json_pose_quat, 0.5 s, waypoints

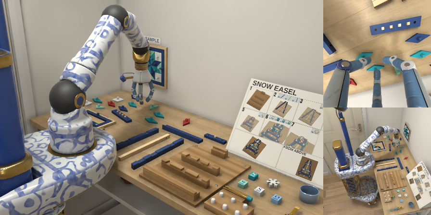R 568 203 94, 1 0 -100, 79 62 1, 32, tips 0 -24 146, 21 12 146, -21 12 146. Base. Camera -516 -963 696, 67 64 -37, 69 -72 0
{"arm": {"position": [0.568, 0.203, 0.094], "rotation": [0.004, 0.437, 0.900, 0.002], "gripper": 0.032, "thumb": [0.000, -0.024, 0.146], "index": [0.021, 0.012, 0.146], "middle": [-0.021, 0.012, 0.146]}, "base": [0.000, 0.000, 0.000]}

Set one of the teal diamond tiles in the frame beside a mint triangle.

{"arm": {"position": [0.636, 0.168, 0.065], "rotation": [0.006, 0.393, 0.920, 0.001], "thumb": [0.000, -0.025, 0.146]}}
